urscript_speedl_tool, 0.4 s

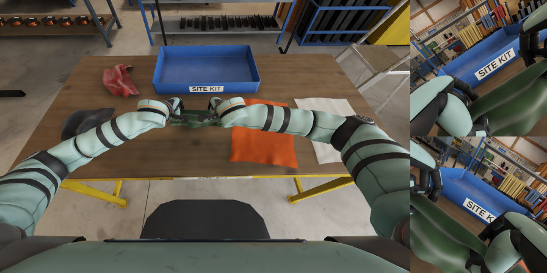R 16 482 395, -27 95 14, 0 -15 99, 0, tips 14 28 92, 16 42 91, 5 38 52. L -88 483 396, 27 95 17, 3 17 -99, 6, tips 12 -26 92, 17 -49 92, 5 -39 52. Base. Head 0 55. Camera 556, 0 86 52, 100 0 0

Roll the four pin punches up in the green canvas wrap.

speedl(in_tool([0.002, -0.023, 0.016, 0.00, 0.00, 0.00]), a=5) # right
rq_move(255) # right
set_thumb([0.000, 0.000, 0.000]) # right
set_index([0.000, 0.000, 0.000]) # right
set_middle([0.000, 0.000, 0.000]) # right
speedl(in_tool([-0.008, 0.024, 0.012, 0.00, 0.00, 0.00]), a=5) # left
rq_move(255) # left
set_thumb([0.000, 0.000, 0.000]) # left
set_index([0.000, 0.000, 0.000]) # left
set_middle([0.000, 0.000, 0.000]) # left
set_base([0.000, 0.000, 0.000])
set_head([0.00, 0.00])
